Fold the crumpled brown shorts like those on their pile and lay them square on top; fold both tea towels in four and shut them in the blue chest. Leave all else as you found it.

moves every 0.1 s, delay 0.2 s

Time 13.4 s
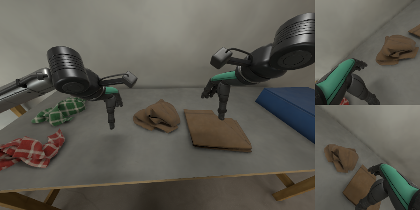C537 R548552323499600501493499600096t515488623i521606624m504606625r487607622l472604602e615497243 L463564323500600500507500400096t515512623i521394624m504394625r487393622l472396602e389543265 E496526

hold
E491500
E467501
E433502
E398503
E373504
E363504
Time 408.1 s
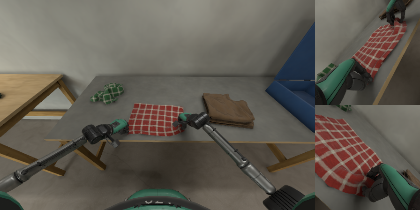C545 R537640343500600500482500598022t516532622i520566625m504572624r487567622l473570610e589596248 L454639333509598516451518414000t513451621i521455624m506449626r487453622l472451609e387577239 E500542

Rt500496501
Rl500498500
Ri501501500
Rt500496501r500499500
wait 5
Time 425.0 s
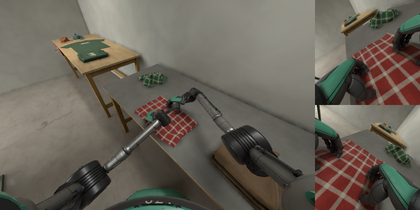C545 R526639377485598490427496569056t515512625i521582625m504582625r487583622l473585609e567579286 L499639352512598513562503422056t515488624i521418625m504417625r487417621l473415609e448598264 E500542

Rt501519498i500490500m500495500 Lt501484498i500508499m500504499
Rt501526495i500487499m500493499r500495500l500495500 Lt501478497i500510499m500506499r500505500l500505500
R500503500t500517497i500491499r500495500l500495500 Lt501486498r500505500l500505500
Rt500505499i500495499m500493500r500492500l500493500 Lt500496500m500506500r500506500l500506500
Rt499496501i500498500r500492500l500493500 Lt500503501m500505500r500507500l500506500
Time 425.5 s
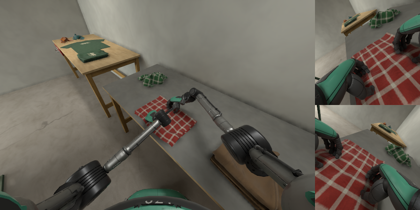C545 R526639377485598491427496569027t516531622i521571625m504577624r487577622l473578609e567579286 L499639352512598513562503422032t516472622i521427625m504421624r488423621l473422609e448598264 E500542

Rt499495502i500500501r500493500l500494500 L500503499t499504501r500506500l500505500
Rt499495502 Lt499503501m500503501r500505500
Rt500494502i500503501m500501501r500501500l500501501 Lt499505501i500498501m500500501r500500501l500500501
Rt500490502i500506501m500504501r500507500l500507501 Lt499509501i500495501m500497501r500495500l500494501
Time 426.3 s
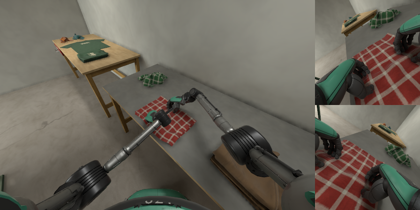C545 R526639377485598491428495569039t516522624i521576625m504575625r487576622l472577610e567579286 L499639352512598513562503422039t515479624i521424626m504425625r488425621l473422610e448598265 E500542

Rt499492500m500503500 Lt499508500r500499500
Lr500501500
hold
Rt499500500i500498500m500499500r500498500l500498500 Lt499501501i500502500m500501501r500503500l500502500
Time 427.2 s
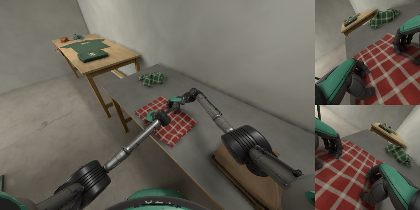C545 R526639377485598491427496569035t516525623i521572625m504577624r487575622l472576609e567579286 L499639352512598513562503422035t516475624i521428625m504422625r488426621l472425609e448598265 E500542

Rt500502501i500496500m500493500r500492500l500493500 Lt499499501i500504500r500507500l500507500
Rt499494504i500499501m500497501r500493500l500494500 Lt499506503i500500501m500504500
Rt499490504i500502501m500500501r500497500l500498500 Lt499509503i500497501m500501500r500502501l500502500
Rt498484504i500507501m500504501r500503500l500503500 Lt499514504i500493502m500499501r500497501l500497500
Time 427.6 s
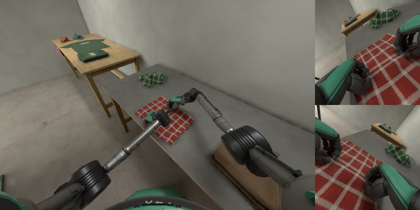C545 R526639377485598491427495569004t517545618i521561623m504566624r487568622l472569609e567579286 L499639352511598513562503422008t517458619i521439623m504431624r488432621l472431609e448598264 E500542

Rt499482504i500510502m500506501r500505500l500506500 Lt499516504i500490502m500497502r500495500l500494500
Rt499485503i500508502r500506500 Lm500497501r500494500
Ri500505501m500505501r500505500 Lt499508501m500497501r499494500
Rt499494501m500504501 Lt499507501m500497501
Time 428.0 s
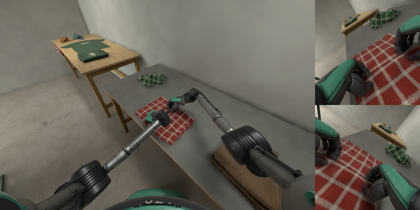C545 R526639377485598491427495569026t515528623i521569625m504569624r488570621l472572609e567579286 L499639352511598513562503422027t516472624i521431625m504431625r488431621l472428609e448598265 E500542

Rt499494501r500500501 Lm500497501r500499500
Rt499498501i500498500m500499501r500497500l501498500 Lt499504501i500502500m500499501r500503501l500502500
Rt500504499m500499500r500493500l501495500
Rt500511498i500494499m500498500 Lt499503500m500500501r500503500
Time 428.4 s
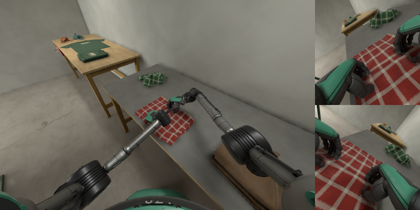C545 R526639377485598491428495569034t515524624i521572625m504572625r488573622l472574609e567579286 L499639352512598513562503422032t515476624i521429626m504429625r487427621l472426609e448598264 E500542

Rt501515496i500493498m500497499l500496500
Rt501514496i500493498m500496499r500498500 Lt499499500i500502500m500502500r500503500l500502500
Rt502516495i500491498m500494499r500498500l500498500 Lt500491498i500505499m500502499r500506500l500506500
Rt501509497i500494499r500497500l500498500 Lt501480495i500510497m500505498
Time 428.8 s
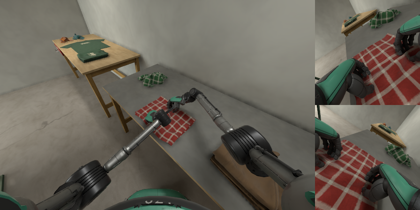C545 R526639377485598491427495569017t516535622i521565624m504570625r488567622l473568609e567579286 L499639352512598513562503422032t515477624i521431626m504430625r487430622l472428609e448598264 E500542

Rt500502500i500498500l500498500 Lt502472491i499514496m500507498r500505500
Rt499497502r500496500l500497500 Lt502481494i499510497r500504500l500502500
Rt499496503i500501501m500500501l500497500 Lt502487495i500508498m500506499r500504500l500503500
Rt499495502r500497500 Lt501492498i500507499r500505500l500504500
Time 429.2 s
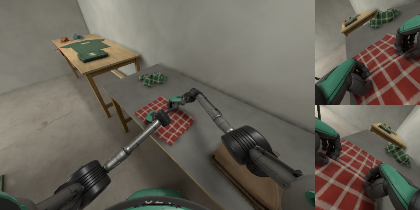C545 R526639377485598491427495569004t517544620i521560623m504565624r488565621l473566609e567579286 L499639352511598513562503422004t516457620i521440623m504436623r488435622l472434609e448598264 E500542

Rt499495502i500502501r500498500l500498500 Lt500498500i500505500m500501501r500505500
Rr500497500l500498500 Lt500501501i500504500r500505500l501504500
Rt500496501 Lt500502501i500503500r500505500l501504500
Rt500497501 Lt499503502i500501500m500500501
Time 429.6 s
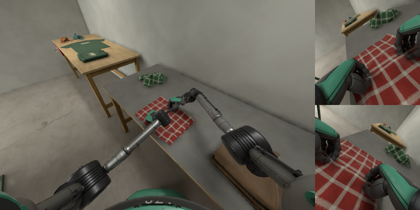C545 R526639377485598491427495569011t516538623i521562624m504565624r488562621l472563609e567579286 L499639352511598513562503422003t516458621i521441624m504439624r488438622l472438609e448598264 E500542

Rt500497501l500499500 Lt499504502r500504500
Ri500501501 Lt499504501l500501500
Lr500503500l500501500
Rt500499500 Lt500502501r500501500
Li500499501l500501500
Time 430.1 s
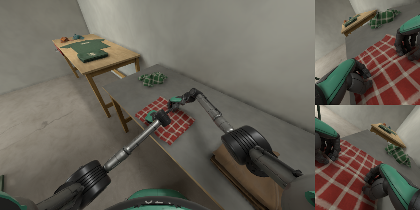C545 R526639377485598491427495569015t515534624i521563626m504564624r488560622l472561609e567579286 L499639352511598513562503422008t515464623i521442625m504440624r488443622l473442609e448598264 E500542

Lt500502501
Lt500501500
Lm500500501l500501500
hold
Rt500502500i500499500m500500501
Rt501511497i500494498m500497500 Lr500499500l500499500
Rt502522492i499488496m500494499 Lt500501501r500497500l500496500
Rt503525489i499486495m500493498r500498500l500499500 Li500499500r500496500l500494500
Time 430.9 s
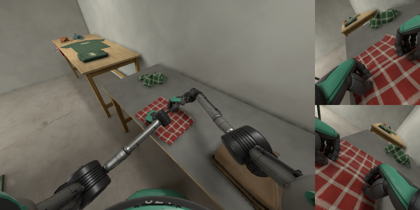C545 R526639377485598491427495569011t516537623i521561625m504563625r488560622l472561609e567579286 L499639352512598513562503422010t515465624i521441626m504440625r488443622l473443609e448598264 E500542

Rt503523489i499487495m500493498r500498500 Lt500499501i500501500m500501501r500499500l500497500
Rt503523488i499485495m500494498r500497500l500498500 Lt500494498i500504499m500501500r500505500l500504500
Rt503525486i499484493m500493497l500498500 Lt501487495i500509497m500504499l500506500
Rt504527485i500482493m500492497r500497500l500498500 Lt502478491i499513496m500506498r500506500l500506500
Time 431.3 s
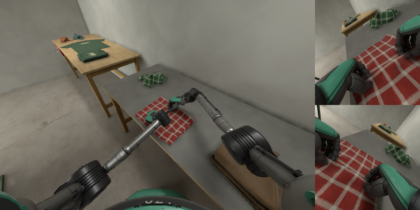C545 R526639377485598491427495569000t516544622i520559624m504560624r488559622l472560609e567579286 L499639352512598513562503422008t515464624i521442625m504441625r488442621l473440609e448598264 E500542

Rt504528484i500481492r500497500l500498500 Lt503474488i499515494m500507497
Rm501491497 Lt504468483i499519492m500508497r501505498
Rt504529484r500497500 Lt504467482i499520491r501505498
Ri501480492l500499500 Lm501507497
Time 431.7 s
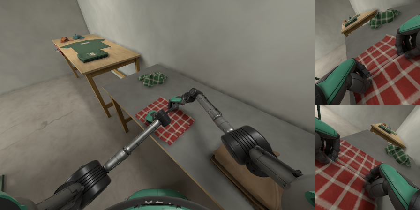C545 R526639377485598491427495569000t515544622i519559625m504559624r488557622l472558609e567579286 L499639352512598513562503422000t516460623i522444625m504445623r488445622l472446609e448598265 E500542

Lt503467482i495520491m501507497l500501500
Rm500491496 Lm501508497
Rt503529483m500490496r500498500l500499500 Lt503467481
Lt504467481i500522490l500501500
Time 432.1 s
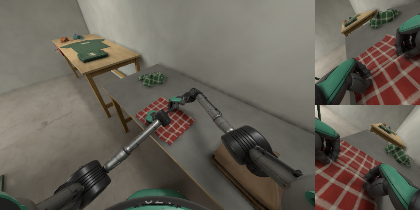C545 R526639377485598491427495569000t518544622i524558625m504559625r488556622l472557609e567579286 L499639352512598513562503422000t516459623i520443625m504446624r488446621l472446609e448598265 E500542

Rt502530483r500494497
hold
Ri495480492 Lm500508496
Rm501490496
Ri496479491l500499500
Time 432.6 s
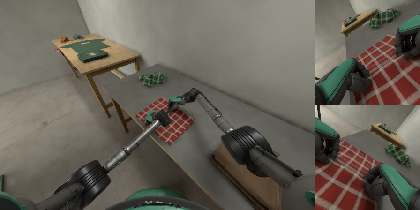C545 R526639377485598491427495569000t518545622i525558625m504559625r488551620l472556609e567579286 L499639352512598513562503422000t516459623i519444625m504446624r488446621l472447609e448598264 E500542

hold
R501502499i498478491
R501500500 L499501499
R500497500i495479491 L499498500
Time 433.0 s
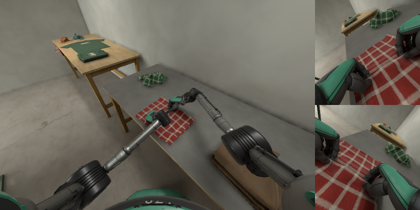C545 R526639377485598491427495569000t518544622i524558626m505558625r488551619l472555609e567579286 L499639352512598513562503422000t516459623i519444625m504446624r488446621l472447609e448598264 E500542

R500495501t501531482m500489496l501499500 L499496500
R499492501t503530483 L500493500
R499487500 L500488500t505466481r500503499
R500482500l500499500 L500482500e497497505
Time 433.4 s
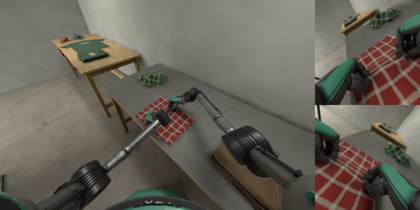C545 R526638377485598490427496569000t517546622i528556625m504557625r488550619l472554609e567579285 L499638352512599513562503422000t516459623i519443625m504446624r488448621l472447609e448598264 E500542

R501480499 L500480500
R501480500 L500480500i500523490l500501500
R500481500 L500480500r500502500
R500482500 L500482500
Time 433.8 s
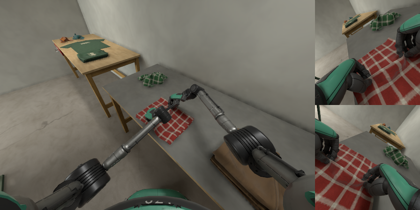C545 R526631377485598491428496569000t517547622i528556626m504557625r488550619l473553609e570579285 L499631352512598513562503422000t516458623i519443626m503446624r488450620l472447609e447597266 E500542

R500489500 L500489500m501509496r500502499
R500496500 Lr500502499
hold
hold
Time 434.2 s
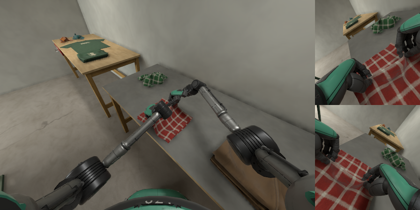C545 R526625377485598490428496569000t517547622i528556625m504557625r488550619l473553609e571578285 L499625352512598513562503422000t517459623i522444626m504446624r488451620l472448609e448596267 E500542

hold
R500494499 L500494500
R500487499 L500488500
R500479499 L500479499r501502499
R500474499 L500474498
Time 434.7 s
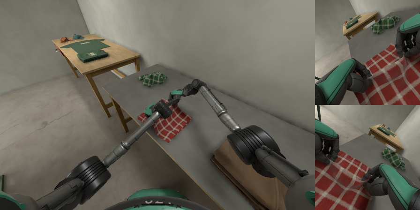C545 R526623377485598490428496569000t517547622i528556625m504557625r488550619l473553609e572578285 L499623352512598513562503422000t517459623i522444626m504446624r488451620l472448609e448596267 E500542

R501471499 L500472499501500500500
R501471499499500499500 L499472499
R501472498499501499500 L499471498
R501472497500502500500 L499471498500501501500e499493510
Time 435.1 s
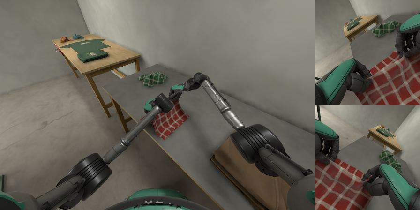C545 R526612376485598490428496569000t517547622i528556626m504557625r488550619l473553609e574576286 L498613351512598514562503422000t517459623i522444626m504446624r488451620l472448609e448595269 E500542

R501472496501502501500 L500472497501502501500
R501471495501502501500 L499472496501503501500
R501471494501502501500 L499472496
R502472494500502501500 L499472496501502501500
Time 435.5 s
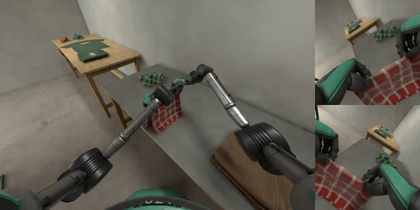C545 R526601375485598491430495571000t517547622i528556626m504557625r488550619l473553609e577575286 L498601350511598514560505420000t517459623i522444626m504446624r488451620l472448609e448592273 E500542

R502473493500502501500 L500472496501502501500
R502473492501502501500 L499473495501503501500
R501478493 L499477496
R501484495500501500500 L499484496
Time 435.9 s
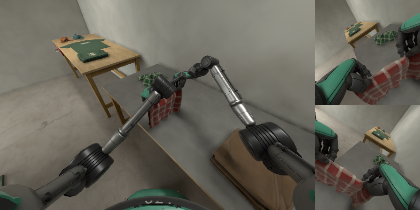C545 R527590372483598493432493573000t517547622i528556626m504557625r488550619l473553609e580574285 L498590348511598516557507418000t517459623i522444626m504446624r488451620l472448609e449590276 E500542

R500491497 L500491498
hold
R500500500
hold
